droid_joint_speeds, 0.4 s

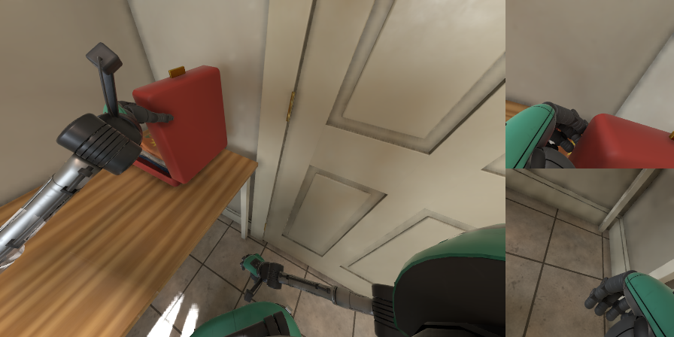R joints 10 25 -56 67 -4 -19 44, 312 -102 431, -12 4 -99, 92 39 -9, 59, tips 15 10 124, 21 84 126, 4 84 125, -13 85 121, -27 86 109. L joints 53 33 -46 126 -2 -89 128, 573 83 1071, 75 -50 -43, -57 -82 -4, 62, tips 14 -8 125, 21 -84 126, 4 -84 126, -12 -85 122, -28 -87 109. Torso joints 227. Base. Head -17 38. Camera 145 -26 1279, 66 -23 -72, -29 -96 4

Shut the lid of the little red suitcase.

[0.00, 0.00, 0.00, 0.00, 0.00, 0.00, 0.00, 0.38, 0.000, 0.000, 0.000, 0.000, 0.000, 0.000, 0.000, 0.000, 0.000, 0.000, 0.000, 0.000, 0.000, 0.000, 0.000, -0.06, 0.06, 0.30, -0.20, 0.40, 0.23, 0.12, 0.38, 0.003, -0.004, -0.003, 0.000, 0.000, 0.000, 0.000, 0.000, 0.000, 0.000, 0.000, 0.000, 0.000, 0.000, 0.000, 0.000, 0.000, 0.000, 0.000, 0.00, 0.00]
